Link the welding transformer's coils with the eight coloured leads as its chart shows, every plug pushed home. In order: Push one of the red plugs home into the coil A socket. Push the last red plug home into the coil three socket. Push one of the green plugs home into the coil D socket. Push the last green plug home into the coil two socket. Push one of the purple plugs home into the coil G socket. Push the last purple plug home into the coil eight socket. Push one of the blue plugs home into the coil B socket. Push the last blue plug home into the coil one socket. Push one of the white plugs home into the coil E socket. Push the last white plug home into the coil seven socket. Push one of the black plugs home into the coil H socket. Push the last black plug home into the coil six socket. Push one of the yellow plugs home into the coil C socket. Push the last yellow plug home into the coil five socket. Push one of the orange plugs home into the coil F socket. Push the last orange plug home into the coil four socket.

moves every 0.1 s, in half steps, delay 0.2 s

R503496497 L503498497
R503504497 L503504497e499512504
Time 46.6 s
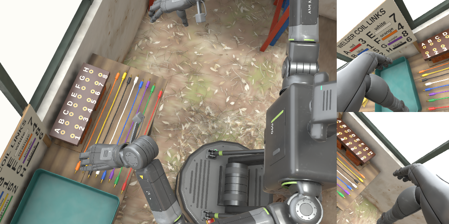C570 R529786435500600500401500512096t515488623i521606624m504606625r487607622l472604602e628730455 L479792315500600500599500488096t515512623i521394624m504394625r487393622l472396602e541780252

R501518499e497520500 L501520499e498544514
R500538497e496538502 L501540499e494572522
R500550497e497550503 L500554497e494588524
R500556497e496556504 L500558497e494588522
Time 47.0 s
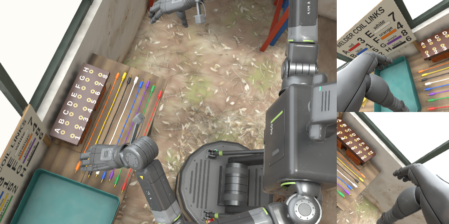C570 R529790435500600500401500512096t515488623i521606624m504606625r487607622l472604602e628733456 L479796315500600500599500488096t515512623i521394624m504394625r487393622l472396602e540788254

R501550499e497554506 L500552497e493582520
R503542497e499554504 L503542497e491574522
R504528496e502552504 L504526496e488564522
R505512497e503536503 Le490546523
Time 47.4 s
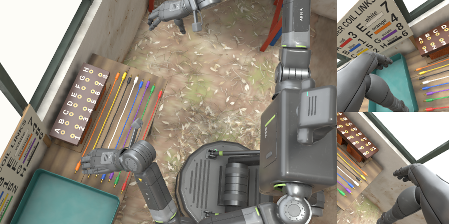C570 R528801435500600500401500512096t515488623i521606624m504606625r487607622l472604602e627744457 L479807315500600500599500488096t515512623i521394624m504394625r487393622l472396602e539804258

L504498498
hold
R503498497
hold
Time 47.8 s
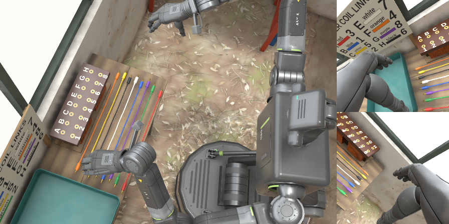C570 R529802435500600500401500512096t515488623i521606624m504606625r487607622l472604602e628749457 L479808315500600500599500488096t515512623i521394624m504394625r487393622l472396602e538810261

hold
B502501496
B509504483
B519508464
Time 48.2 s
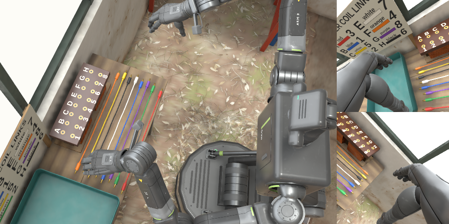C570 R529803436500600500401500513096t515488623i521606624m504606625r487607622l472604602e628748457 L479808316500600500599500487096t515512623i521394624m504394625r487393622l472396602e537810261

B527510450
B531512443
B528511448
B521508459
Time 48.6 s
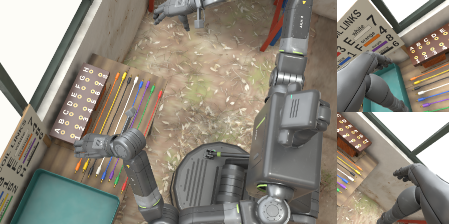C570 R533803445500600500403500525096t515488623i521606624m504606625r487607622l472604602e634748453 L468809332500600500597500475096t515512623i521394624m504394625r487393622l472396602e519810271

B511504479
hold
hold
hold
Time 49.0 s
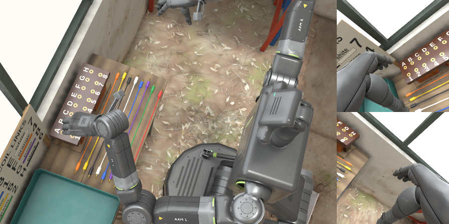C570 R536803451500600500406500533096t515488623i521606624m504606625r487607622l472604602e639749451 L463809344500600500594500467096t515512623i521394624m504394625r487393622l472396602e508810279

hold
hold
hold
hold
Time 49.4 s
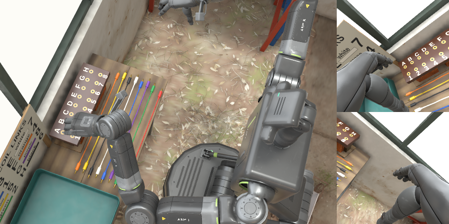C570 R536803451500600500405500533096t515488623i521606624m504606625r487607622l472604602e638748451 L463809343500600500595500467096t515512623i521394624m504394625r487393622l472396602e509810279

hold
hold
Li499500500m500510500r500504501
Li497500500m500534493r500524499l501512505
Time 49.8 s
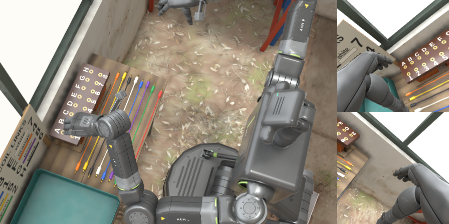C570 R537803451500600500405500533096t515488623i521606624m504606625r487607622l472604602e638749451 L463809344500600500595500467096t515512623i521394624m504394625r487393622l472396602e509810279

Li495500500m501555471r501558481l505543504
Li495500500m502548457r502559455l507562480
Lm502526462r503537451l505549456
Ll503521459
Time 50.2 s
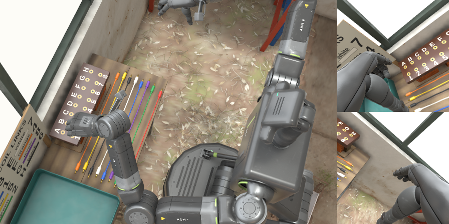C570 R536803451500600500405500533096t515488623i521606624m504606625r487607622l472604602e638748451 L463809343500600500595500467075t515512623i516395624m505449598r488450602l476441605e509810279

Lm500503492l501502478
Lm500500495l500499492
Lr500499496l500499496
Rm500497500 Lr500499496
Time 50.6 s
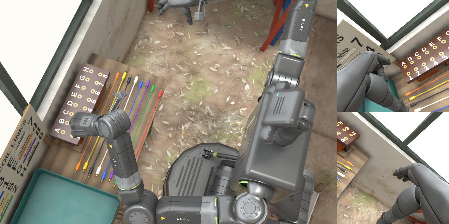C570 R537803451500600500405500533096t515488623i521606624m504606625r487607622l472604602e638748451 L463809343500600500595500467072t515512623i515395624m506457576r490461570l479461561e509810279

Ri498500500m500480498r500487501l500497502 Lr500500498l500500499
Ri496500500m500453483r500460494l502476507 Lr500500499
Ri495500500m502445459r502439468l506444494 Lr500500499
Rm503461454r503450451l507440465
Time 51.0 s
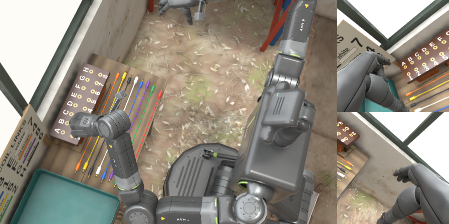C570 R537803451500600500405500533091t515488623i519606624m504582622r487589622l472597606e638748451 L463809343500600500595500467072t515512623i515395624m506456575r490460567l478461560e509810279

Ri498500500m502485468r502476457l504463454
Rr501495479l501492467
Rm500500496l500501486
Rr500500495l501501495
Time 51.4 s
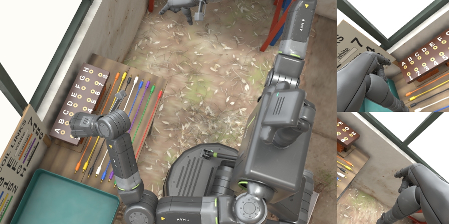C570 R537803451500600500405500533071t515488623i516605624m506543575r490539572l478538565e638748451 L463809343500600500595500467072t515512623i515395624m506456575r490460566l478461560e509810279

Rr500501495
Rr500500498
Rr500501499l500500499
hold
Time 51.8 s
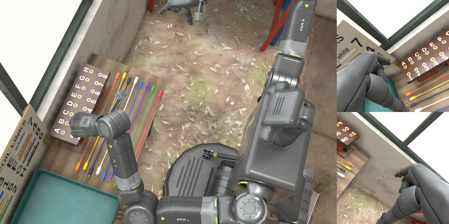C570 R537803451500600500405500533072t515488623i515606624m506544574r490540567l479539560e638748451 L463809343500600500595500467072t515512623i515395624m506456575r490460566l478461560e509810279

L506504487503504500500
L517512472506514500500
L529524453508524500500
L538530437510532498500
L543536431513536498500
L544536430513538498500
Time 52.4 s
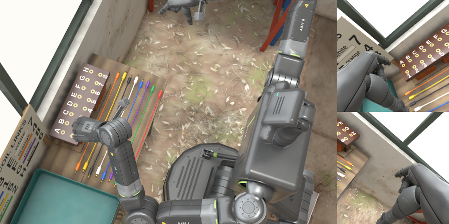C570 R537803451500600500405500533072t515488623i515606624m506544574r490540567l479539559e638748451 L467812338500600504590501457072t515512623i515395624m506456575r490460566l478461560e511817268

L543538431513538498500
L543538431513538498500
L543538431513538498500
L543538431511538497500
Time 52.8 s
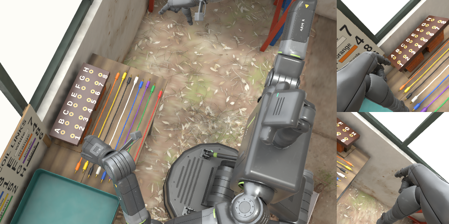C570 R537803451500600500405500533072t515488623i515606624m506544574r490540567l479539559e638749451 L475820325503599511577505436072t515512623i515395624m506456575r490460566l478461560e520827251

L542536433511538497500
L540536434511536497500
L535532443511532497500
L527524455510524498500
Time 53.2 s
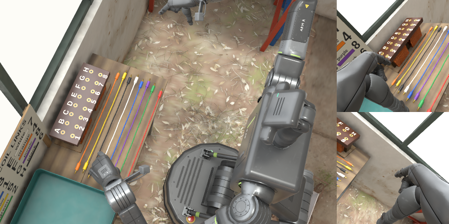C570 R537803450500600500405500533072t515488623i515606624m506544574r490540567l479539559e638749451 L484827312508598518558510419072t515512623i515395624m506456575r490460566l478461560e532833236

L518516471507516498500
L508506485
hold
hold
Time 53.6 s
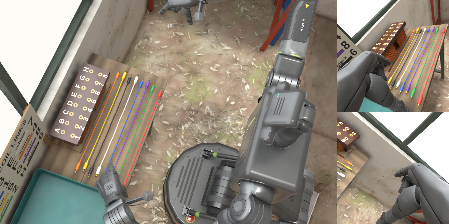C570 R537803450500600500405500533072t515488623i515606624m506544574r490540567l479539559e638749451 L489832304512597522545515412072t515512623i515395624m506456575r490460566l478461560e538835231

hold
hold
R500498497497502500500
R498500490490504505500
R495502482478510510500e509514505
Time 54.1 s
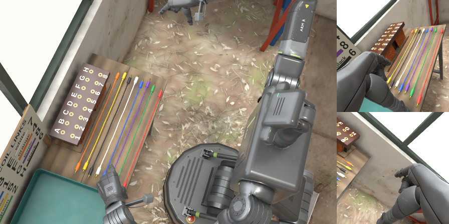C570 R537803450500600500405500533072t515488623i515606624m506544574r490540567l479539559e638749451 L489832304512597522545514412072t515512623i515395624m506456575r490460566l478461560e538835231

R491502474463516515500e513522509
R487498467450522520500e518530510
R482492460436526523500e521540513
R479486454424530525500e524550516
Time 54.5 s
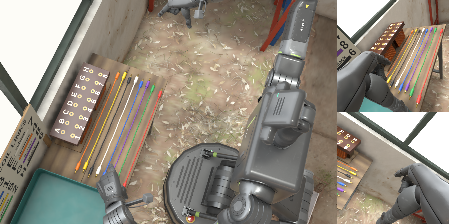C570 R535803446492598482408500540072t515488623i515606624m506544574r490540567l479539559e640752453 L489832304512597522545514412072t515512623i515395624m506456575r490460566l478461560e538835231

R473474452408536528500e524560519
R470462452394542529500e524570519
R468450464382542526500e519578517
R468438476371544524500e515588516
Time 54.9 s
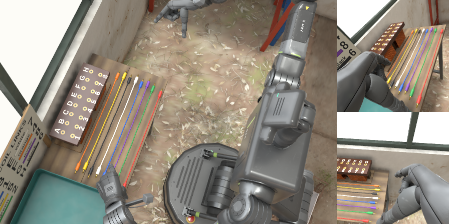C570 R529797434464565433420516558072t515488623i515606624m506544574r490540567l479539559e645763456 L489832304512597522545514412072t515512623i515395624m506456575r490460566l478461560e538835231

R467432495358544521500e509594514
R468432512344540516500e501602511
R466444532334536512500 L501500499
R466462547326530505500
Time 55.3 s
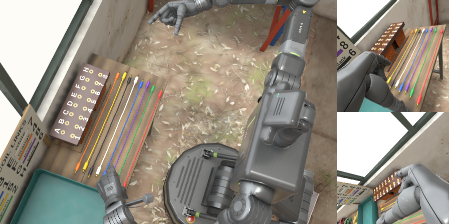C570 R521782432437484424432558545072t515488623i515606624m506544574r490540567l479539559e647781459 L489832304512597522545514412072t515512623i515395624m506456575r490460566l478461560e538835231

R465494554320524500500
R459524552317516495500
R454556537317510489500
R447582509319504483500
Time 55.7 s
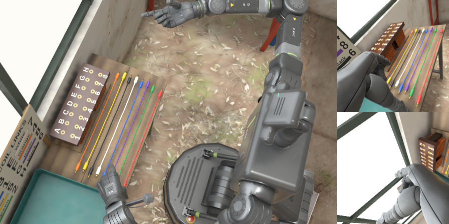C570 R515776443429431486434573481072t515488623i515606624m506544574r490540567l479539559e641802459 L489832304512597522545514412072t515512623i515395624m506456575r490460566l478461560e538835231

R442604478320500476500
R441612452328498470500
R445608429341498462500e421556480
R455600409357498455500e421536483
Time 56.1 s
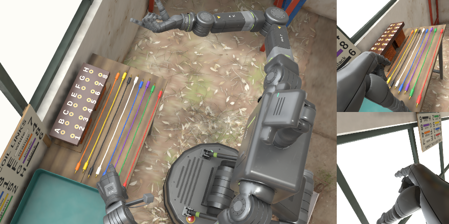C570 R504795447422473556439515422072t515488623i515606624m506544574r490540567l479539559e628820455 L489832304512597522545514412072t515512623i515395624m506456575r490460566l478461560e538835231

R470590387373498450500e423522484
R483580366385498445500e420516482
R498564356399496442500e421508480
R512552355415494440500e425502481
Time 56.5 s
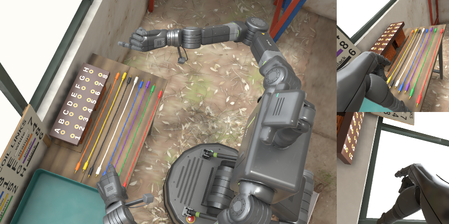C570 R496817427426551544435462435072t515488623i515606624m506544574r490540567l479539559e612826451 L489832304512597522545514412072t515512623i515395624m506456575r490460566l478461560e538835231

R525540361429492439500e431498481
R537528369442492442500e435494482
R542516387455494446500e442492483
R544510405466494451500e450492484
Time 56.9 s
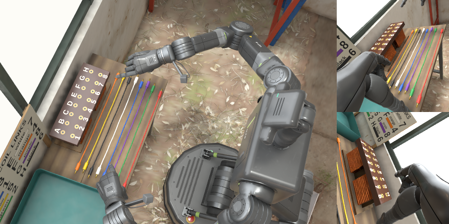C570 R499829397455590502420461455072t515488623i515606624m506544574r490540567l479539559e598826447 L489832304512597522545514412072t515512623i515395624m506456575r490460566l478461560e538835230

R544506421474494458500e457490485
R539502438483496466500e467492489
R530500457489496474500e475492491
R521498473492496482500
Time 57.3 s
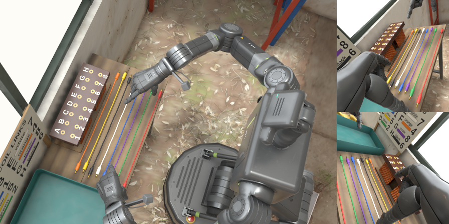C570 R509832378486597480411478459072t515488623i515606624m506544574r490540567l479539559e589824445 L489832304513597522545514412072t515512623i515395624m506456575r490460566l478461560e538835231

R512498487
hold
hold
hold
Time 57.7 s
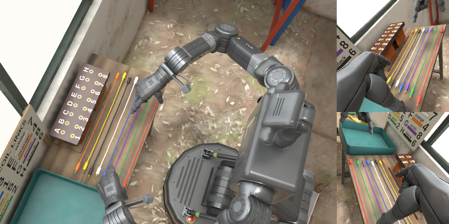C570 R513832373496597475410486458072t515488623i515606624m506544574r490540567l479539559e587824444 L489832304512597522545514412072t515512623i515395624m506456575r490460566l478461560e538835231

hold
hold
R503496503
hold
hold
R503498500
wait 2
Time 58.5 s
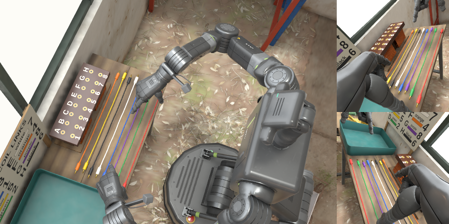C570 R513832373496597475410486458072t515488623i515606624m506544574r490540567l479539559e587824444 L489832304512597522545514412072t515512623i515395624m506456575r490460566l478461560e538835231

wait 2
R496506478494510497500t500502500i500499500 L482506478t500498501i500506502
R489516455490518493500t500507502i500493502 L459516453t500493502i500513502
R482526430484526491500t500512501i500489501 L439526427t500488501i500516501
R477528421481532491500t500515501i500485501 L432530417500502500500t500487501i500512500
R477534415480534490500i500488500 L429530415i500509500
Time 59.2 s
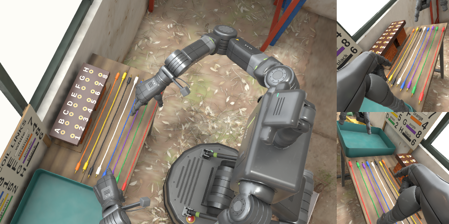C570 R511835366497595470406487468062t515494625i515598625m506544574r490540567l479539559e584827439 L482835296513597522545514412059t515506625i515408626m506456575r490460566l478461560e539834228

R478538413480534490500t500510500i500488500 L432526420i500511500
R478544416480534490500t500511500i500488500 L444522434t500495499i500511500
R480548415478536491500t500512500i500488500 L459516450t500492499i500511499
R480558415478536491500t500510500i500488500 L479508473497500500500t500491500i500512500
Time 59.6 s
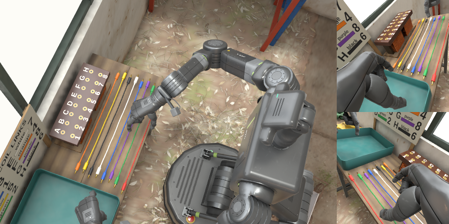C570 R506841350496591459401491489041t515507625i515584625m506544574r490540567l479539559e577837426 L470840282513597522544515412044t515497625i515419626m506456575r490460566l478461560e537831227

R480564415480534490500t500509500i500488500 Lt500490500i500512500
R480572415480534490500t500509500i500489500 Lt500489500i500507500
R480572418480534490500t500510500i500494500 Lt500490500i500505500
R482574422481530491500t500502499i500496499e512540414 Lt500489500
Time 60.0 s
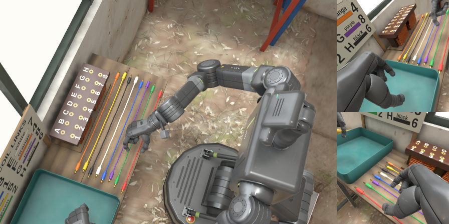C570 R501855331491584447401500516019t515522625i516567626m506544574r490540567l479539559e577848408 L466842277513597521544514411024t515484625i515434625m506456574r490460566l478461560e536830227

R482572430484524494500t501513497i502486496m500500498r500500498l500500499e511530424 Li500501500
R486564447491514498500t500504500i500499500m500500501r500500499l501500500e510520444 Lt500492498i501510497m500500499r500500499l501500499
R491552465497506500500t500508499i500495499m500500499r500500499e508512461 Lt500498500i500501500m500501500r499500500
R496530483t499497501i498507502m500500501r500500501l500500501e505506480 Lt500497499i500502499m500501500r499500500
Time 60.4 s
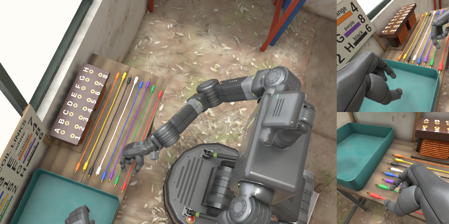C570 R497867318486579440405507531004t516531623i517557624m506544573r490540566l479539559e579855393 L466842277513597521544513411013t515474625i515436625m506456574r490460566l478461560e536830227

R500512494t499498501i499504501e502502491 Lt501490498i501507498m500500498r500500498l500500499
Re500500497 Lt500500501i500498500m500499500r501500500l500500501
Rt500499500 Lt500496499i500503499m500500499r500500499l500500499
Lt499504501i499493502m500500501r500500501l500500501
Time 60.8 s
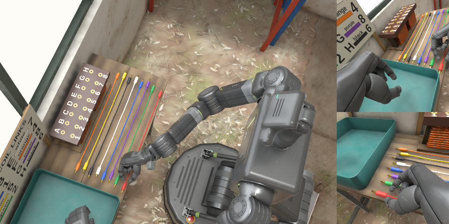C570 R496873314485579440406507533007t515531624i515562625m506544574r490540566l479539560e580855391 L466842277513597521544514411001t516466623i516444623m506457573r490460565l479461559e536830227

hold
hold
hold
hold
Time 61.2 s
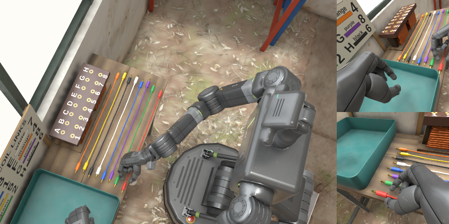C570 R496873314485579440406507533008t515530624i515562625m506544574r490540566l479539560e580855391 L466842277513597521544514411008t515469624i516438625m506456574r490460566l478461560e536830228

hold
hold
L504494501
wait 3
R496506486496500502500
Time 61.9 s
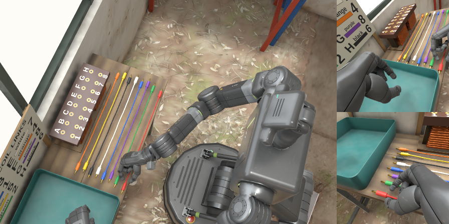C570 R496873314485579440406507533008t515530624i515562625m506544574r490540566l479539560e580855391 L466842277513597521544514411008t515470624i516438625m506456574r490460566l478461560e536830227

R493516472493500502500e492498488
R494522471e487494494
R498518485e489492503
R505514494499500501500e500498503
R510510498
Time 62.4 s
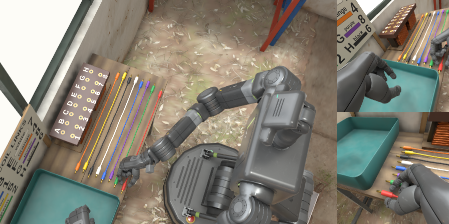C570 R495876309485577438406507532008t515530624i515562625m506544574r490540566l479539560e578854389 L466842277513597521544514411008t515470624i516438625m506456574r490460566l478461560e536830227

R511508499
L501498501
Rt500502500i500497500
R506508500t500505500i500494500
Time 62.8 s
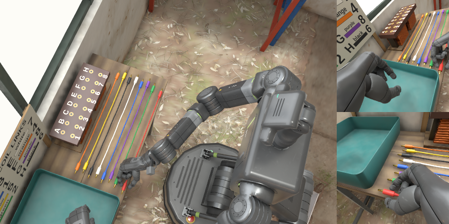C570 R495877309483576437406506532009t515530624i516564626m506544574r490540566l479539560e579855390 L466842277513597521544514411008t515470624i516438625m506456574r490460566l478461560e536829227

hold
Rt500504500i500493499
Rt500504500i500493499
Rt500504500i500498499
